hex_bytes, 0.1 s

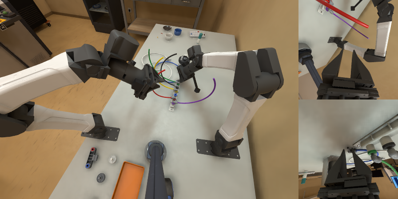R 218 578 511, -28 86 43, -85 -1 -53, 20. L 38 335 289, 84 54 -7, 54 -80 26, 28. Camera 599, -1 85 53, 100 1 0

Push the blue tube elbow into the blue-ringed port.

81480081D7FB80F805BAC800800800800800800A10
